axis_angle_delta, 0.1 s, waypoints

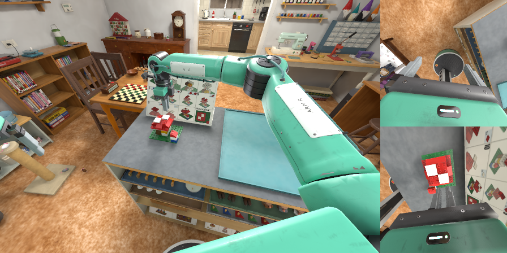R 705 -24 167, -1 0 -100, 90 -44 -1, 11. L 417 381 264, -1 0 -100, 39 -92 0, 110. Base. Camera 137 -15 560, 71 -16 -68, -22 -98 0

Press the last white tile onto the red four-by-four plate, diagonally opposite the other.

right position: 0.8 1.0 -3.2; rotation: 0.56 -0.83 0.04 0.6
left position: 0.0 -0.1 0.1
base: 0.0 0.0 0.0
